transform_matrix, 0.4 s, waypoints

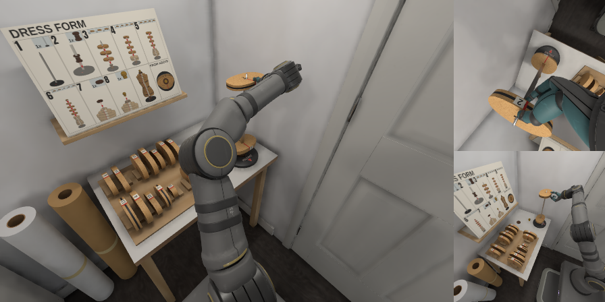R 434 -477 384, 90 -43 1, 2 2 -100, 11, tips 12 22 104, 13 54 106, 6 38 53. Base. Camera -2 99 718, 52 -52 -67, -71 -71 0
matrix: -0.428 0.019 0.903 0.434 -0.903 0.019 -0.429 -0.477 -0.025 -1.000 0.009 0.384; gripper: 0.011; thumb: 0.012 0.022 0.104; index: 0.013 0.054 0.106; middle: 0.006 0.038 0.053
base: 0.000 0.000 0.000

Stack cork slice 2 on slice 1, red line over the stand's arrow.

matrix: -0.428 0.018 0.904 0.432 -0.904 0.019 -0.428 -0.477 -0.025 -1.000 0.008 0.334; gripper: 0.021; thumb: 0.012 0.016 0.104; index: 0.013 0.062 0.105; middle: 0.006 0.037 0.058
